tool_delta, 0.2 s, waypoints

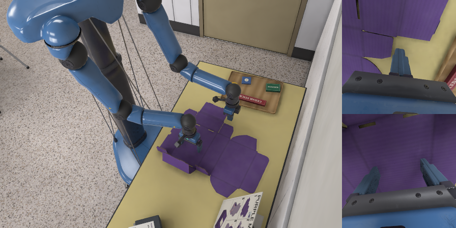R -46 1396 789, 0 100 0, -85 0 52, 94. L 175 1386 942, -2 100 -3, 51 3 86, 0. Base. Camera 2189, -9 81 58, 99 11 0

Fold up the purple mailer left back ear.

R501500518500500500500 L500500500 B500500500
